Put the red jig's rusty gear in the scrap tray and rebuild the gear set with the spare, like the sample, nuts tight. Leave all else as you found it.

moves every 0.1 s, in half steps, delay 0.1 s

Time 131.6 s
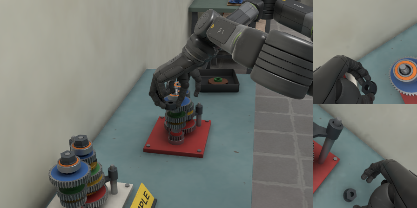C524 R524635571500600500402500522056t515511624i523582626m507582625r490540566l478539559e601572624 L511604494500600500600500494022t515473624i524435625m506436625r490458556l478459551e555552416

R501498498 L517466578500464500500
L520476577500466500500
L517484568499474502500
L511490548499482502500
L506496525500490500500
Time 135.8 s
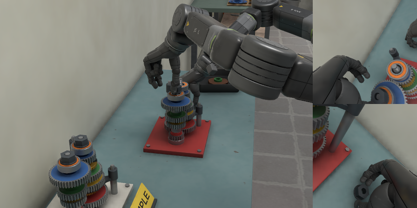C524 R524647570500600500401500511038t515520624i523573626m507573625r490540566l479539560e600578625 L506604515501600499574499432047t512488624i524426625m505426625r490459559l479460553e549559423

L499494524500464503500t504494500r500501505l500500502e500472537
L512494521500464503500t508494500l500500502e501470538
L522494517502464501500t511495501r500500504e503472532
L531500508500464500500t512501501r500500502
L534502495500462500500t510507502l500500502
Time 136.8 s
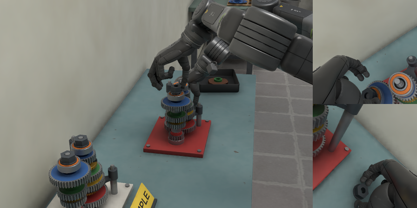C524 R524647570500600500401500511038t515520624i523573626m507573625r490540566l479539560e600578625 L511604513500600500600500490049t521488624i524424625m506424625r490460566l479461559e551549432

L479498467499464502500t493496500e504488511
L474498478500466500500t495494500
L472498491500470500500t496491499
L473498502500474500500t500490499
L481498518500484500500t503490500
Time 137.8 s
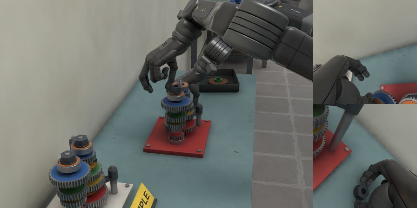C524 R524647570501600500401501511038t515520624i523573626m507573625r490540566l479539560e600578625 L504604514500600500598500521032t515471623i524424625m506424625r490460566l479461559e550548442

L538500493t502514502e508488493
L531502478t497515502
L517502468t494513501
L500500463t492508500
L484498468t491503499
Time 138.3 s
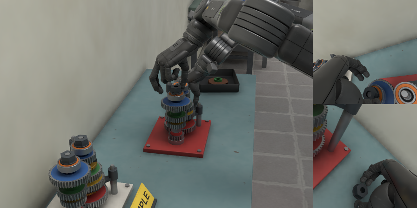C524 R524647570500600500401500511038t515520624i523573626m507573625r490540566l479539560e600578625 L511604511500600500598500521050t522489625i524424625m506424625r490460566l479461559e551546439

L474500478t491498499
L470500493t494493499
L470498507t497489500
L476498522t501487500
L486498532t505487500
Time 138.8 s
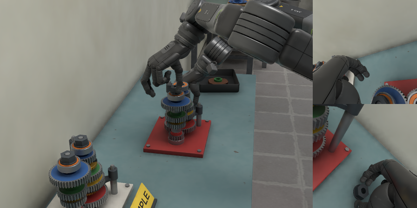C524 R524647570500600500401500511038t515520624i523573626m507573625r490540566l479539560e600578625 L504605508501600499598500521051t504490623i524424625m506424625r490460566l479461559e550548438

L503498537t511488500
L518498536t514495501
L531500526t514502502
L539500511t510509502e507486508
L538502493t505513502e508488493
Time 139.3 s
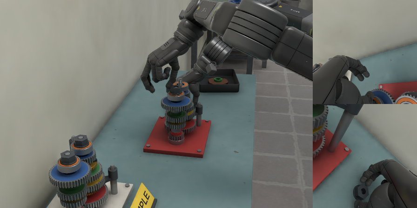C524 R524647570501600500401501511038t515520624i523573626m507573625r490540566l479539560e600578625 L507604514500600500598500521032t521471623i524424625m506424625r490460566l479461559e550547442

L531502478t500515502
L517502468t495514502
L502500464t493511501
L485498466
L475498476t491499500
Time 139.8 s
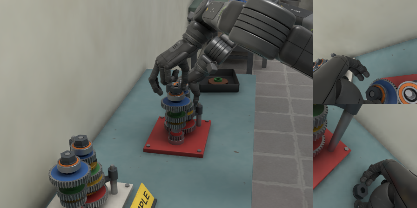C524 R524647570500600500401500511038t515520624i523573626m507573625r490540566l479539560e600578625 L510605509500600500598500521053t522492625i524424625m506424625r490460566l479461559e551546438

L468500493t491493500
L467500508t493488500
L474498521t498485500
L486498532t505484500
L503498537t510486500
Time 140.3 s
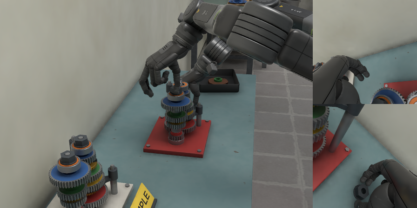C524 R524647570500600500401500511038t515520624i523573626m507573625r490540566l479539560e600578625 L503605509501600499598500521045t503484623i524424625m506424625r490460566l479461559e550548439

L518500536t514493501
L532500524t513501501
L542500511t510508502e507486508
L552500497t506513502
L560502487t500516502
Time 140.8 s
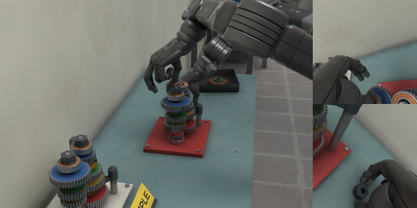C524 R524647570500600500401500511038t515520624i523573626m507573625r490540566l479539560e600578625 L509605514500600500598500521033t524472623i524424625m506424625r490460566l479461559e551546442

L544502485t495515502
Lt494508501
Lt495500500
Lt496497500
L502498501500500500500
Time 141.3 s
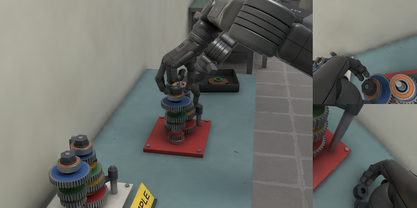C524 R524647570500600500401500511038t515520624i523573626m507573625r490540566l479539560e600578625 L515605512500600500598500521047t517486625i524424625m506424625r490460566l479461559e551545440

L494496491
L476496475
L463498465
L464500471
L466498485t500496499
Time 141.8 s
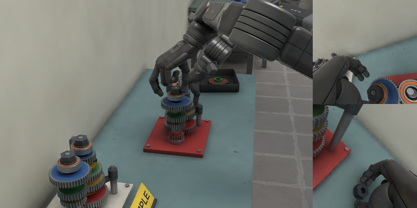C524 R524647570500600500401500511038t515520624i523573626m507573625r490540566l479539560e600578625 L510605508501600500598499521049t514488625i524424625m506424625r490460566l479461559e551546437

L466498502t502492499
L471498516t504490499
L481496528t507490500
L497498538t509493500
L512498541t509498501e499494539
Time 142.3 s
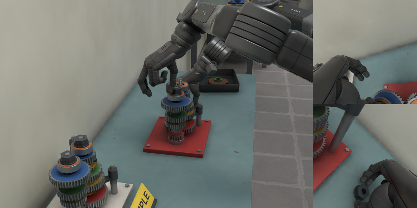C524 R524647570501600500401501511038t515520624i523573626m507573625r490540566l479539560e600578625 L503605510500600500598500521038t511477623i524424625m506424625r490460566l479461559e550549438

L529500539t508503501e502490534
L546498532t505506501
L551496508t499506501
L550498480t496505500
L538500466
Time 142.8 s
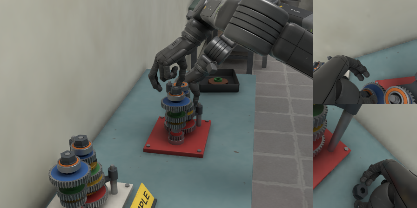C524 R524647570500600500401500511038t515520624i523573626m507573625r490540566l479539560e600578625 L511605517500600500598500521042t519480624i524424625m506424625r490460566l479461559e550546444

L520498477
hold
L501498498
hold
L501498498500502500500t500497500i500503500m500503500
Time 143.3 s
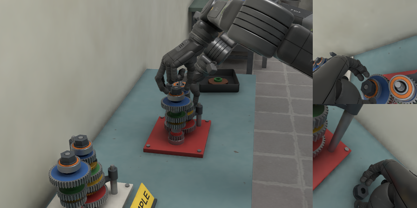C524 R524647570500600500401500511038t515520624i523573626m507573625r490540566l479539560e600578625 L515605513500600500598500521044t515483624i524424625m506424625r490460566l479461559e551546440

L502500497500510500500t500495500i500505500m500505500
L502500497500518500500i500505500m500505500
L501500496500516500500t499496500i500506500m500505500
L500498497t499497500i500506500m500505500
Lt500497500i500506500m500505500
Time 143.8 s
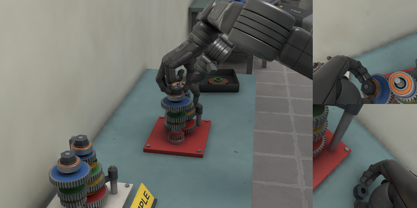C524 R524647570500600500401500511038t515520624i523573626m507573625r490540566l479539560e600578625 L515606512500600500599500512033t515478624i524431626m506430625r490460566l479461559e551547437

Lt500496500i499506500m500505500
Li499501500m500505500
Lt500496501m500501500
Lt500496500
Lt500495499i500505499m500504498
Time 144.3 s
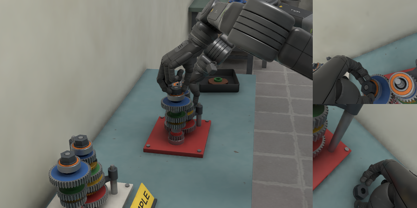C524 R524647570500600500401500511038t515520624i523573626m507573625r490540566l479539560e600578625 L514606513500600500599500512025t515473625i523433626m506434626r490460566l479461559e551547437

Lt501483495i499512497m499511496r500499498l500500499
Lt503473489i498518494m499517493r500500497l500500497
Lt503469487i497519493m499518492
L504498498500504500500t504468487i497519493m499518492r500500497
L504498498500520500500r500500497l501499498e503500482
L504498498500538500500l501499498
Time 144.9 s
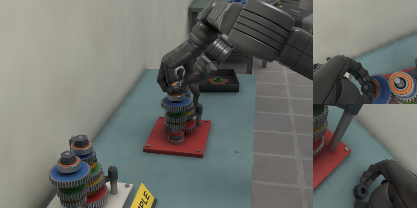C524 R524647570500600500401500511038t515520624i523573626m507573625r490540566l479539560e600578625 L514606513500600499600500507021t515471624i524436625m505436625r491460562l479461556e551547436

L504498498500548500500t503469487r500500497l501499498
L504498498501550498500l500500498
L504498498501550498500r499500497l500500498
L502498497501550498500
L502498497500552500500t501470487m501518492r499499498l500499498e502522464
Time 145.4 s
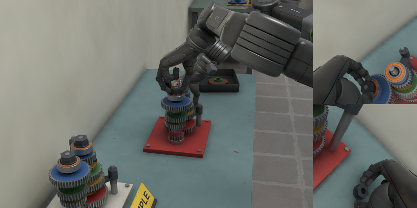C524 R524647570500600500401500511038t515520624i523573626m507573625r490540566l479539560e600578625 L514606513500600499594500465020t517471624i524436625m504436625r490460558l479460553e551552425

L501498498502552501500
L501498498502552501500
L501498498501550498500t499477492i497515495m501515494r500499499l500499499
L501498498501550498500t498479493i498513496m501514495r500498499
L501498498501550498500t498476491i497515495m501515494
